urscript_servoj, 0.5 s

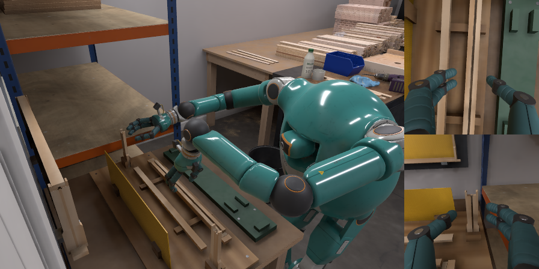R joints 28 65 -7 112 23 -29 133, 628 -348 130, 97 19 -18, 20 -98 1, 53, tips 0 -36 145, 12 35 147, -12 35 147. L joints 98 29 -60 83 -99 82 -95, 529 -79 67, 10 -29 -95, -97 -24 -3, 53, tips 0 36 145, 12 -35 146, -12 -35 146. Torso joints 438. Base. Camera 753 637 676, -33 -80 -50, -93 38 0
servoj([0.4842, 1.1401, -0.1160, 1.9581, 0.4084, -0.5065, 2.3170]) # right
rq_move(147) # right
set_thumb([0.000, -0.036, 0.145]) # right
set_index([0.012, 0.035, 0.147]) # right
set_middle([-0.012, 0.035, 0.147]) # right
servoj([1.7106, 0.5107, -1.0484, 1.4405, -1.7314, 1.4372, -1.6568]) # left
rq_move(147) # left
set_thumb([0.000, 0.036, 0.145]) # left
set_index([0.012, -0.035, 0.146]) # left
set_middle([-0.012, -0.035, 0.146]) # left
set_torso([0.438])
set_base([0.000, 0.000, 0.0000])

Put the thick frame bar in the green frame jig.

servoj([0.5885, 1.1092, -0.1829, 1.8755, 0.4220, -0.5160, 2.2828]) # right
rq_move(172) # right
set_thumb([0.000, -0.029, 0.145]) # right
set_index([0.012, 0.028, 0.147]) # right
set_middle([-0.012, 0.028, 0.147]) # right
servoj([1.6725, 0.5030, -1.0724, 1.4367, -1.7621, 1.3985, -1.6657]) # left
rq_move(171) # left
set_thumb([0.000, 0.029, 0.145]) # left
set_index([0.012, -0.028, 0.147]) # left
set_middle([-0.012, -0.028, 0.147]) # left
set_base([0.000, 0.000, 0.0001])
